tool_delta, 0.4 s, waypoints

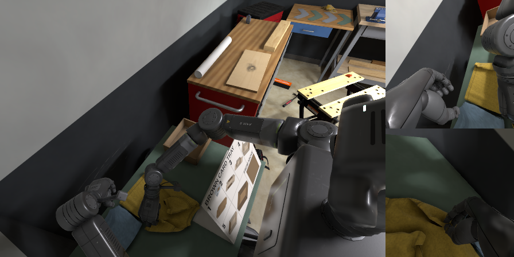R -177 849 220, 0 100 0, -23 0 -97, 0, tips 16 46 121, 22 59 125, 4 55 124, -13 52 122, -27 54 109. L -316 676 247, 0 100 0, 28 0 -96, 35, tips 15 -22 125, 21 -72 125, 4 -72 125, -12 -73 122, -28 -75 109. Base. Camera 1689, -2 76 65, 100 2 0

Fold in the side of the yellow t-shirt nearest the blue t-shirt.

R503495494500500504500t502518491i498483494m501495497r500500500l500500500 L500500500500500500499t500500500i500500500m500500500r500500500l500500500 B500500500
